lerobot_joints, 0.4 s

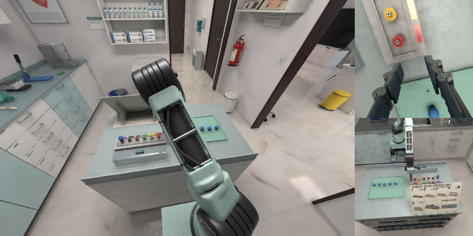R joints -31 45 -26 89 23 52 -93, 567 128 964, 0 0 -100, 100 1 0, 42. Torso joints 430. Base. Camera 2 122 1572, 72 -11 -68, -16 -99 0
{"j1.pos": -31.1, "j2.pos": 44.9, "j3.pos": -25.9, "j4.pos": 89.0, "j5.pos": 22.8, "j6.pos": 51.5, "j7.pos": -92.9, "grip.pos": 30, "t1.pos": 429.9, "forward.pos": 0.0, "left.pos": 0.0, "turn_left.pos": 0.0}

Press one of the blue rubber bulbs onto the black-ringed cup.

{"j1.pos": -21.2, "j2.pos": 44.4, "j3.pos": -25.9, "j4.pos": 91.2, "j5.pos": 22.9, "j6.pos": 49.9, "j7.pos": -103.5, "grip.pos": 30, "t1.pos": 429.1, "forward.pos": 0.0, "left.pos": -0.1, "turn_left.pos": 0.0}
